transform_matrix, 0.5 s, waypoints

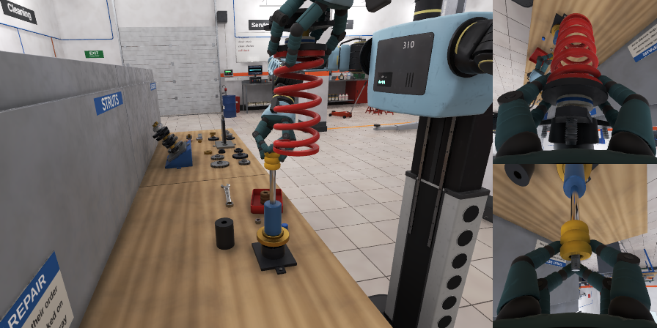R 495 45 1071, 39 47 -79, -77 64 0, 33, tips 18 -23 130, 19 26 131, -19 5 125, -19 -5 125. L 498 218 1292, 25 -47 -85, 88 48 0, 66, tips 20 38 130, 19 -44 131, -19 -43 131, -19 43 131. Base. Camera 696 687 1264, -20 -93 -31, -97 22 -3
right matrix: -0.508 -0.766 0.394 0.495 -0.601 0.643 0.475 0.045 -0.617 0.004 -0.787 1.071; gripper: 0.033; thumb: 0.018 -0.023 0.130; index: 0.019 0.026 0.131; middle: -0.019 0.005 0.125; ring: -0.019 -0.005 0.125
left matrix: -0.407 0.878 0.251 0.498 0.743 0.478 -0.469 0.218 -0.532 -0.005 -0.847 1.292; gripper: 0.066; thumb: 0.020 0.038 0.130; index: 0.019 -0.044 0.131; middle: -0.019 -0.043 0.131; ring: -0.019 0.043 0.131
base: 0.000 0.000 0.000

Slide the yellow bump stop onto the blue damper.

right matrix: -0.509 -0.766 0.393 0.496 -0.602 0.643 0.473 0.045 -0.615 0.004 -0.789 0.985; gripper: 0.018; thumb: 0.019 0.013 0.112; index: 0.018 -0.028 0.088; middle: -0.019 -0.026 0.099; ring: -0.019 0.026 0.099
left matrix: -0.407 0.878 0.251 0.498 0.743 0.478 -0.469 0.219 -0.532 -0.005 -0.847 1.297; gripper: 0.051; thumb: 0.019 0.001 0.119; index: 0.019 0.017 0.104; middle: -0.019 0.016 0.105; ring: -0.019 -0.016 0.105
